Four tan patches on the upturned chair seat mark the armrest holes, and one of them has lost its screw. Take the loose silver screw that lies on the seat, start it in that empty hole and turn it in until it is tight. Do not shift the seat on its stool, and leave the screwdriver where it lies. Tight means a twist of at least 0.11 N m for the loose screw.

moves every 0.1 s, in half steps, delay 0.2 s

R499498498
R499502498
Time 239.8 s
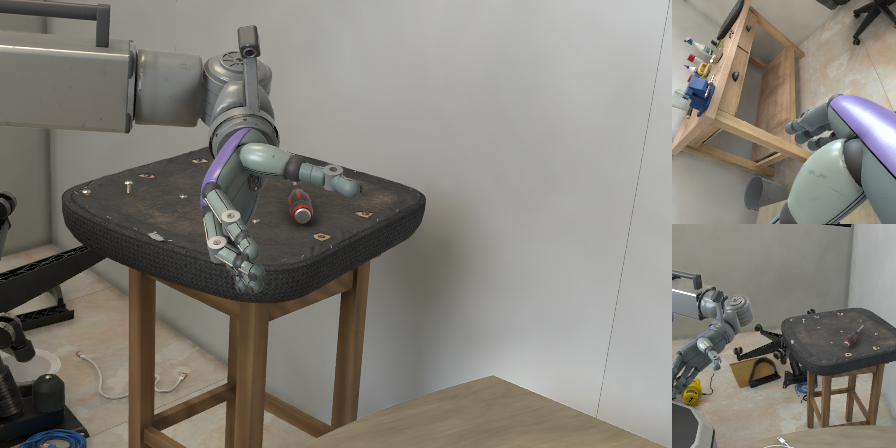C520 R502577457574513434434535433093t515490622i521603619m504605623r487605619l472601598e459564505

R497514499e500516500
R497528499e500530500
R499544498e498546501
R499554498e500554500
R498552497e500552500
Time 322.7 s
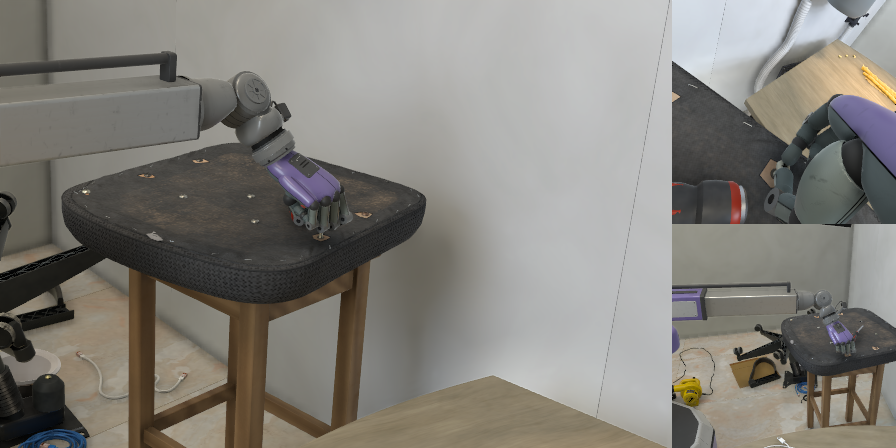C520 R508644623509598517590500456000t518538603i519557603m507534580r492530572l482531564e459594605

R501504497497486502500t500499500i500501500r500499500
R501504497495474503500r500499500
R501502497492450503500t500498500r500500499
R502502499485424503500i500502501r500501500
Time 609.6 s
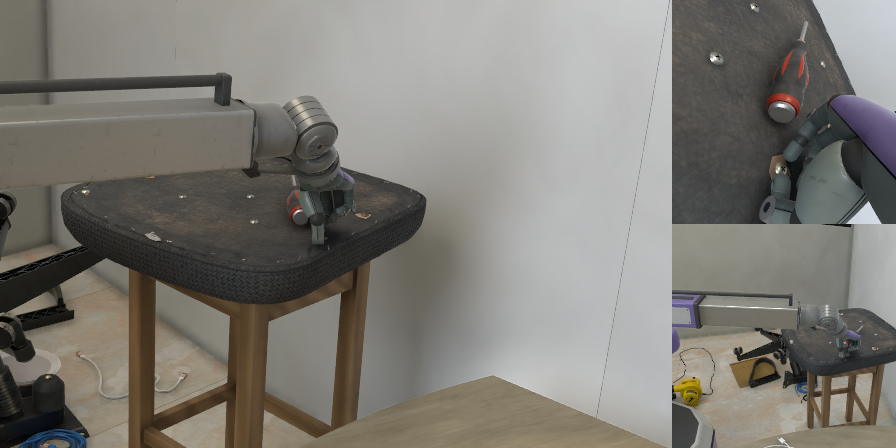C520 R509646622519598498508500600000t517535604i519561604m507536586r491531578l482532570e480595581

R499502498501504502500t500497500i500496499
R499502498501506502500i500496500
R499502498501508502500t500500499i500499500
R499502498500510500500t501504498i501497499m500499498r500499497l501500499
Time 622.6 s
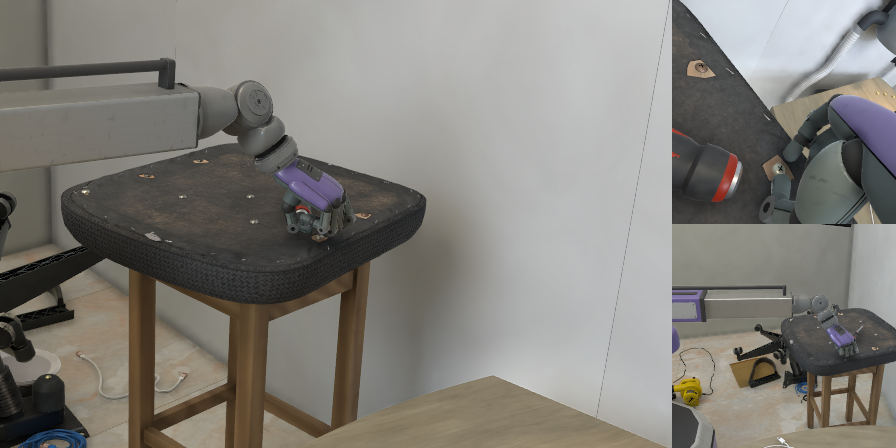C520 R507645622502599513599500486001t518532604i518563605m506534582r491531577l482532569e460595598

R499496498500472500500m500501503
R500498500503444501500m500501503
R502500499503412501500
R503500498503392501500m500501502
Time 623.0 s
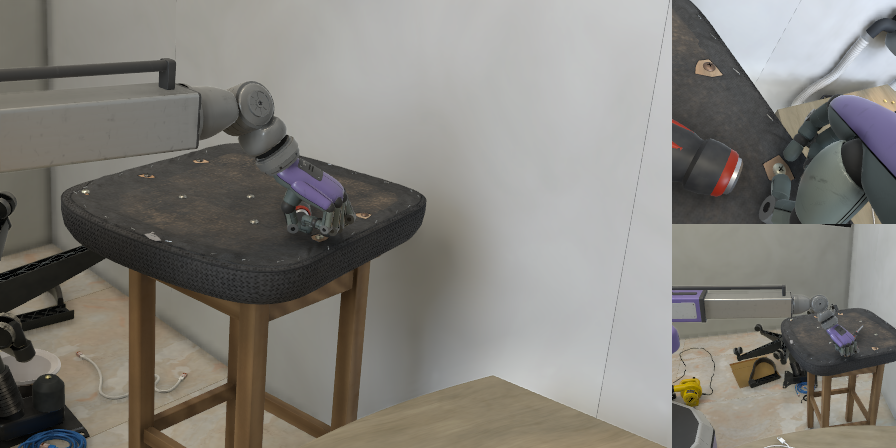C520 R507645622499599513600500503002t518532604i518563605m506535585r491531578l482532570e461595594

R504500499502390499500
R504502499502402499500
R503502501502438499500
R500500500503472501500
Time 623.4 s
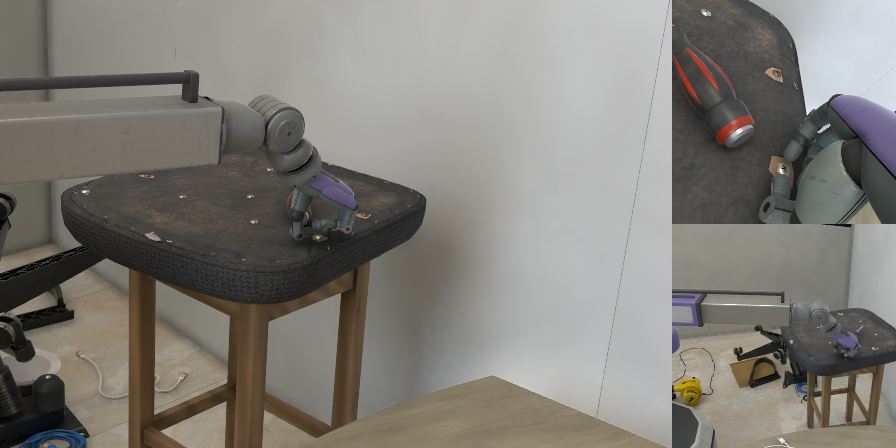C520 R508646622491599509575500567002t518532604i518563605m507536587r491531578l482532570e473595581

hold
hold
hold
R501500497500502500500t500503500i501497499
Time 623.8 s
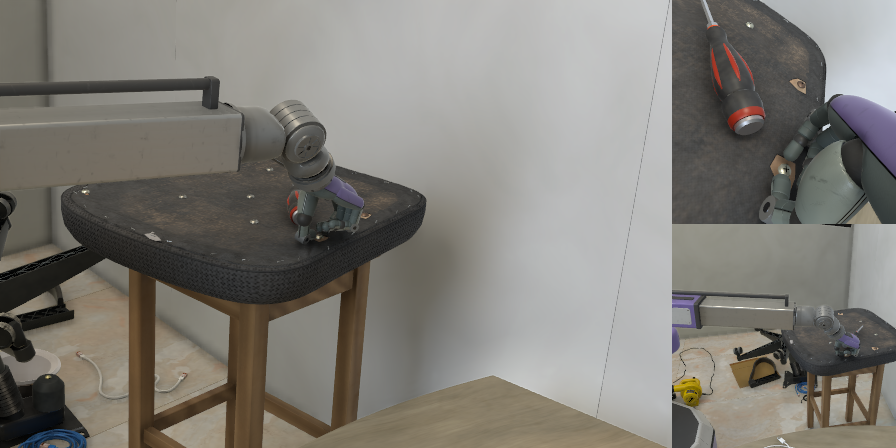C520 R508647622490599509566500575002t518532604i518563605m507536587r491531578l482532570e476596580

R501504497t500505500i501495499
R501506497
R499506498i500496499
R499508498500502500500i500498500
R499510498t500501501i500501500
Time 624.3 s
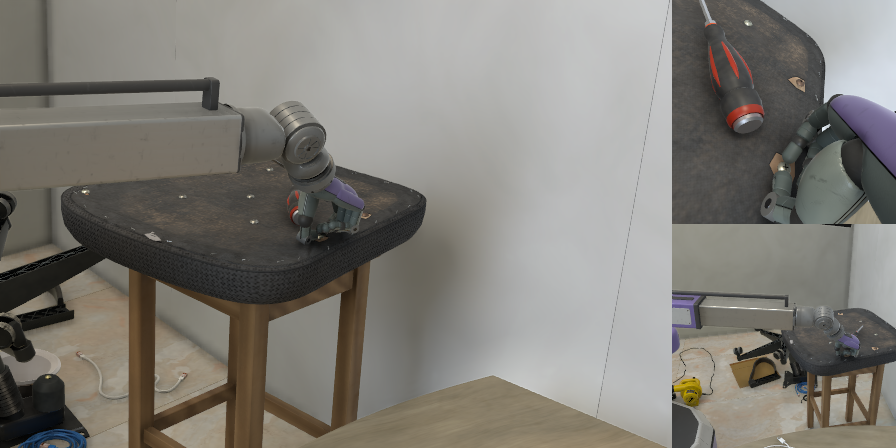C520 R508647622490599509566500575000t518536603i519559604m507536587r491531578l482532570e476596579

R499510498500502500500t500502501
Rt500501500i501496499m500500499r500499498
R500510500m500499497r500499497l501500499
Rt500501500r500499496l501500498
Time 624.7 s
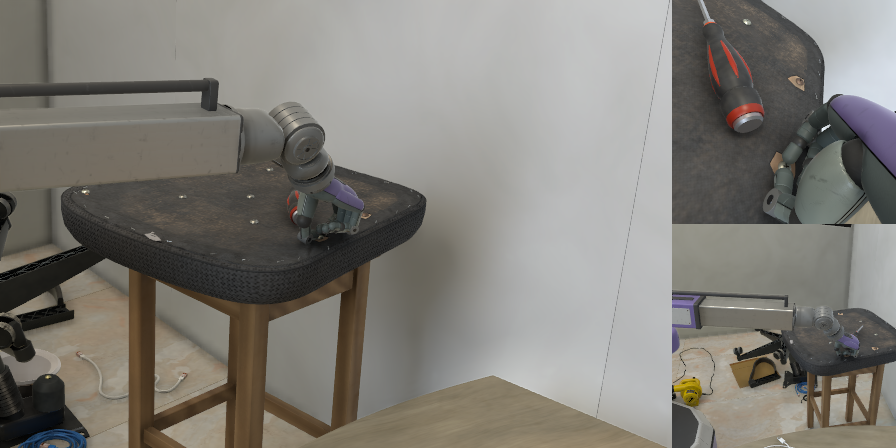C520 R508647622490599509567500574000t518538602i519559603m507536587r491531578l482532570e476597580

Ri500496499m500499497
R499510498
hold
R499510498500502500500
hold
R499510498500506500500
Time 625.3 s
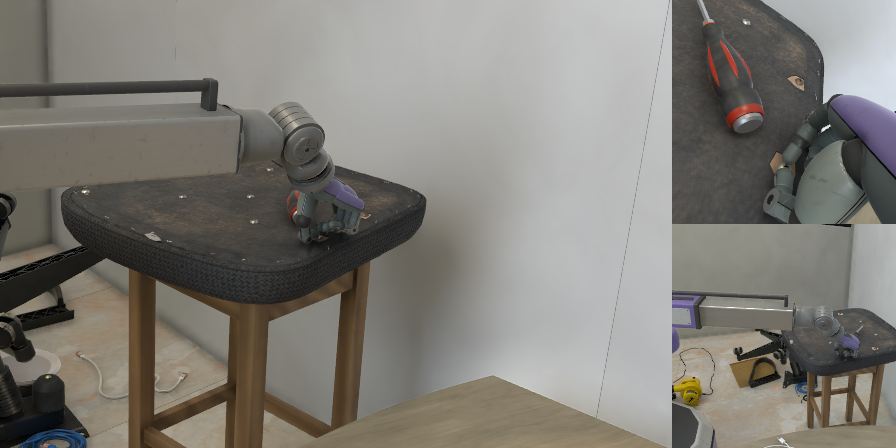C520 R508647622490599510568500574000t518538602i519558603m507535583r491531575l482532567e476597580

R499510498500510500500
R499510498500518500500
R499510498500530500500
R497510499500538500500t501503499i501495498m500499498r500500497l501499499
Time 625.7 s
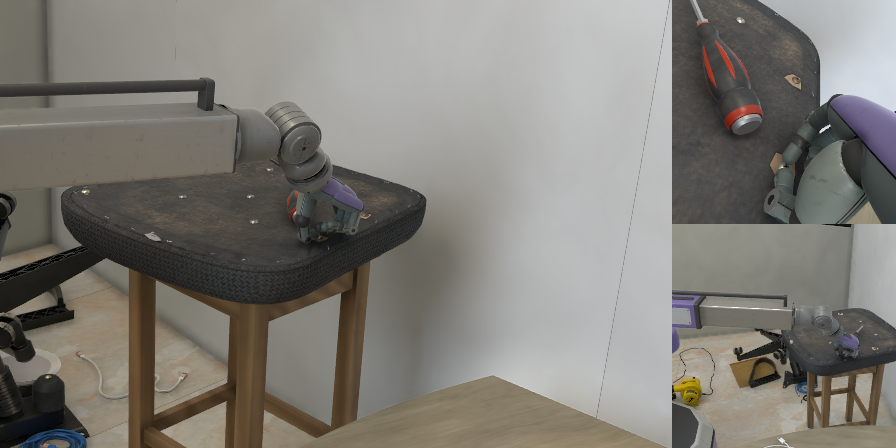C520 R508647622491599510572499569000t517538602i519558603m507535583r491531575l482532567e474597580

R497510499500542500500
R497510499500542500500
R499510498500542500500
R499510498500542500500t502504499i501494498m500500499r500499498l501500500
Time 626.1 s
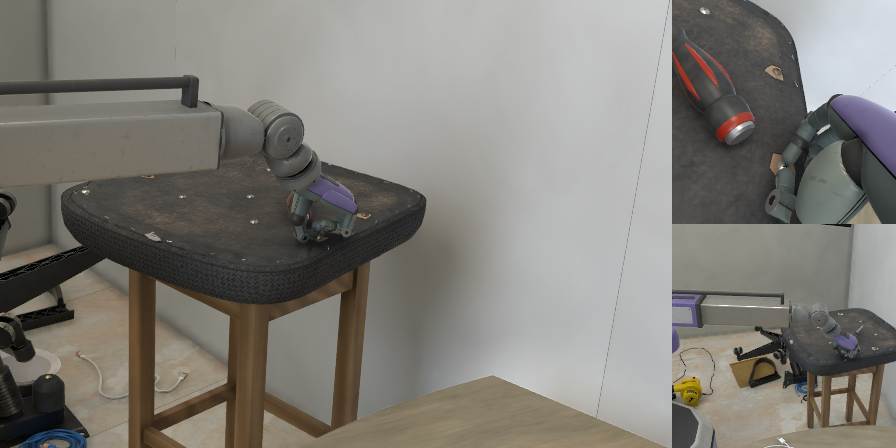C520 R508647622494599513588499548000t516538602i520558603m507534581r492531574l483531566e468597584

R499510498500542500500
R499510498500534500500
R499510498
hold
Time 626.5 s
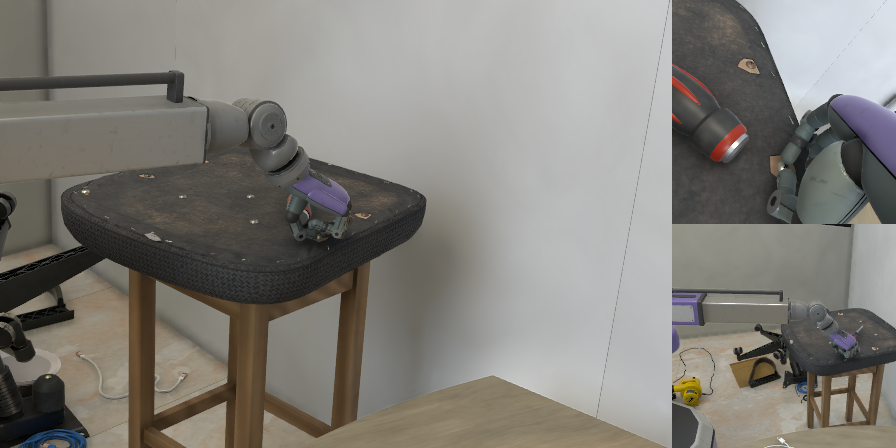C520 R507647622497599514597499524000t515538602i520558603m507534581r492530573l483531565e463597589

hold
R499510498500510500500
R498510497500518500500
R498510497500528500500
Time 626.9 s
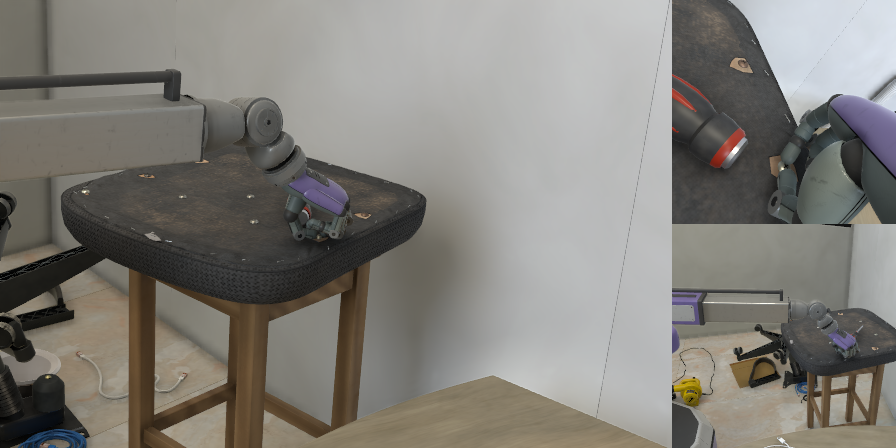C520 R507647622498599514598499520000t515538602i520558603m507534581r492530573l483531565e463597590

R498510497499536503500
R498510497499542503500
R498510497500544500500
R498510497500544500500
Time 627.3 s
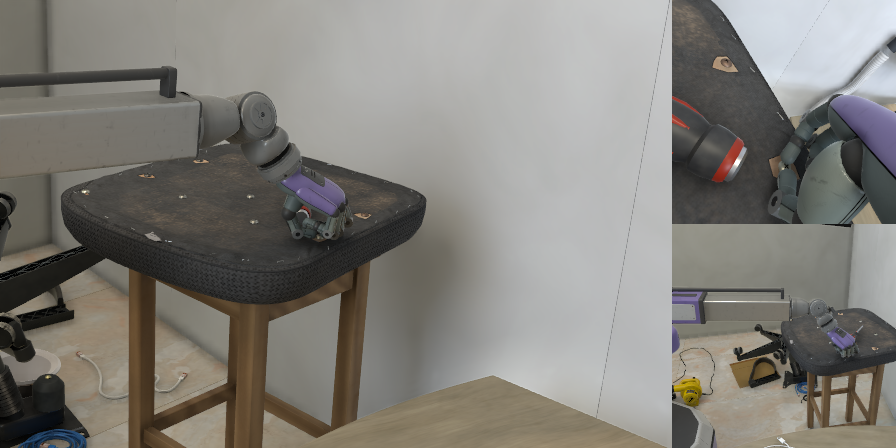C520 R507647622500599514600500498000t515538602i520558603m507534581r492530573l483531565e461596595

R498510497500542500500t504501500i499496499
R498510494500536500500
R498510494500530500500
R499510496500518500500i500497499m500500501r499500500l500501501
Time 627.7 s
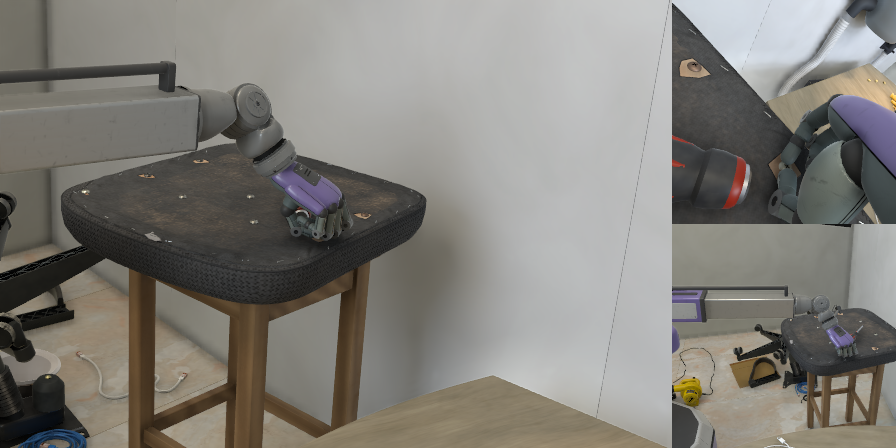C520 R507647622504599514596500472000t516538602i519558603m507534581r492530573l483531565e459597602

hold
R498510497498504501500
hold
hold
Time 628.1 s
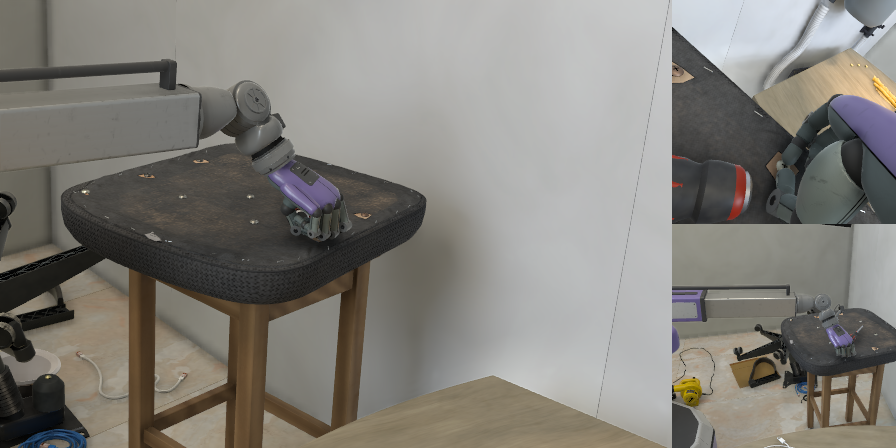C520 R507647622505599513593500464000t517538602i519558603m507534581r491530574l482531566e459597604

hold
R502502496502500499500t501501500i500499500
R505496497504502499500t499500500i500500501
R507492496510502501500t500499500i500501500
R505492497512502504500
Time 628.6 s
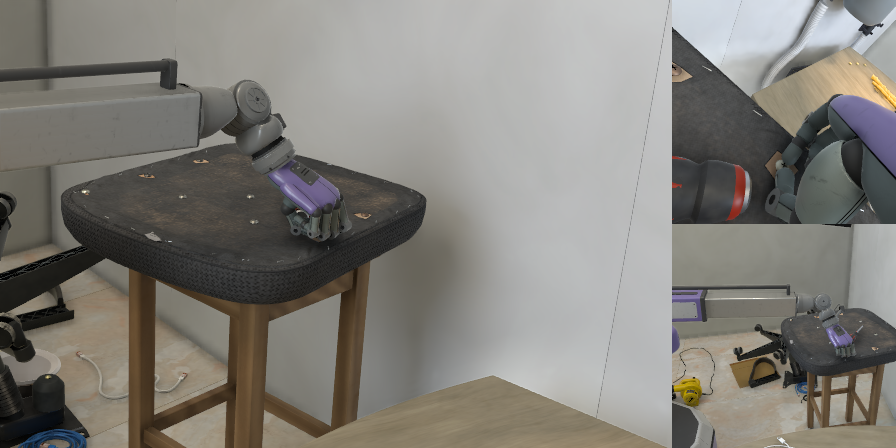C520 R507647622505599514593500464000t517538603i519558604m507534581r491530574l482531566e460596604

R504494495521502513500t501499499i500502500
R502496496528506520500
R501498497532508527500t500497500i499503501m500500501r500500501l500500501
R499498498532508529500m500501503r500501502l500501502
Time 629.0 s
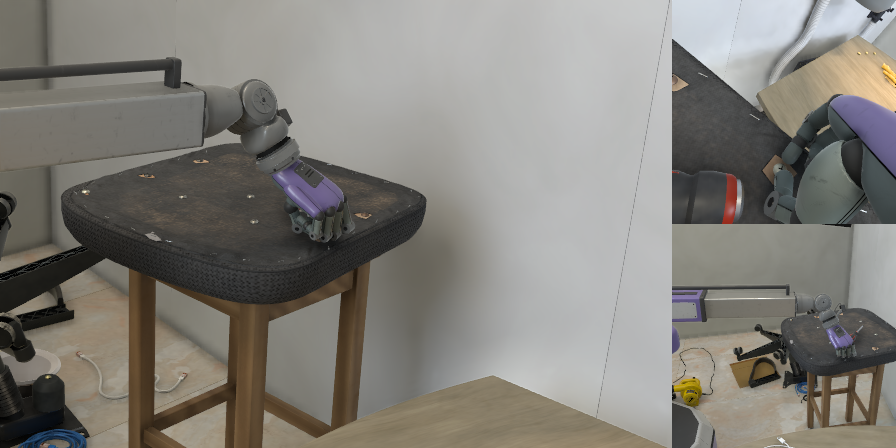C520 R508646622498597526592512462000t517536603i519560603m507534581r491530574l482531566e463594598

R501498497531510532500t500498501i499502501r500501503l500501504
R501496497531514532500i500502501m500501503l500501502
R501496497528516532500l500500502
R501496497523514528500
